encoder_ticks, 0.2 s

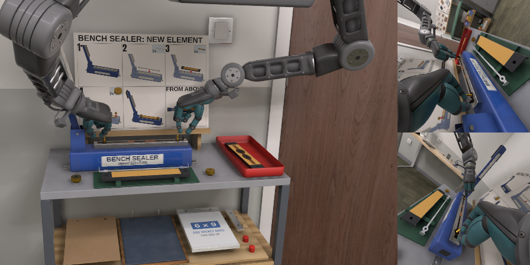R joints 20 35 -79 109 33 -31 -16, 265 52 108, 11 17 -98, 9 98 19, 1, tips 15 35 125, 16 58 126, 6 44 74, -10 40 66. L joints -52 31 10 114 93 -38 -137, 259 312 105, 61 2 -79, -9 99 -4, 1, tips 15 -35 125, 16 -58 125, 6 -44 74, -10 -41 66. Torso joints 565. Base. Camera -1015 331 504, 93 -23 -29, -23 -97 4
2278,2446,1150,3285,2425,1692,1868,1,15,35,125,16,58,126,6,44,74,-10,40,66,1453,2398,2166,3340,3111,1621,489,1,15,-35,125,16,-58,125,6,-44,74,-10,-41,66,565,0,0,2048

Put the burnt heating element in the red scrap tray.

2277,2445,1145,3271,2428,1706,1861,1,15,34,125,16,59,126,6,44,75,-10,40,66,1464,2393,2162,3322,3119,1617,474,1,15,-35,125,16,-59,126,6,-44,75,-10,-41,67,565,0,0,2048
